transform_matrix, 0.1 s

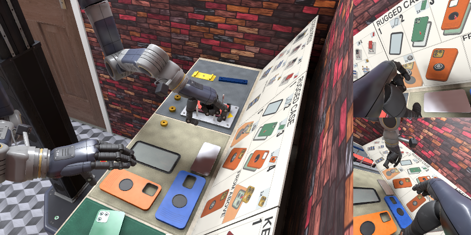R 435 -226 143, 40 36 -85, 63 56 53, 96, tips 15 -12 123, 21 106 124, 4 106 125, -13 107 122, -28 104 102. L 578 43 112, 23 -6 -97, -91 -38 -19, 34, tips 15 -13 112, 15 -81 113, 6 -43 74, -10 -40 65, -22 -39 59. Base. Camera 755 -508 635, -34 67 -66, 91 42 -3
right matrix: -0.668 0.629 0.398 0.435 0.744 0.565 0.356 -0.226 0.000 0.534 -0.845 0.143; gripper: 0.096; thumb: 0.015 -0.012 0.123; index: 0.021 0.106 0.124; middle: 0.004 0.106 0.125; ring: -0.013 0.107 0.122; little: -0.028 0.104 0.102
left matrix: 0.356 -0.906 0.230 0.578 -0.924 -0.379 -0.061 0.043 0.143 -0.190 -0.971 0.112; gripper: 0.034; thumb: 0.015 -0.013 0.112; index: 0.015 -0.081 0.113; middle: 0.006 -0.043 0.074; ring: -0.010 -0.040 0.065; little: -0.022 -0.039 0.059
base: 0.000 0.000 0.000

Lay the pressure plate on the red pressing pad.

right matrix: -0.668 0.630 0.397 0.436 0.744 0.565 0.356 -0.226 0.000 0.533 -0.846 0.143
left matrix: 0.148 -0.983 0.111 0.588 -0.988 -0.152 -0.027 0.012 0.044 -0.105 -0.993 0.085; gripper: 0.036; thumb: 0.015 -0.012 0.112; index: 0.015 -0.082 0.113; middle: 0.006 -0.043 0.075; ring: -0.010 -0.040 0.066; little: -0.021 -0.039 0.060
